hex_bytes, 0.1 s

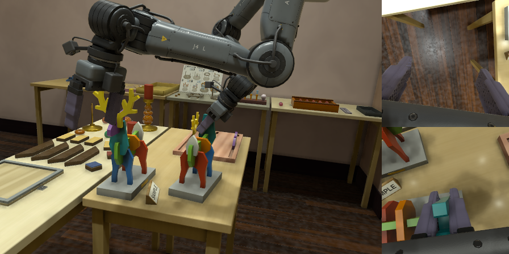R 58 285 1074, -55 81 21, 37 1 93, 15. L -201 168 651, -22 98 4, 54 8 84, 94. Base. Camera 452, 2 25 97, 100 -6 0

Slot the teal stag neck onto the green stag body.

8047FD803800800800FEE800800800800800800000800800800
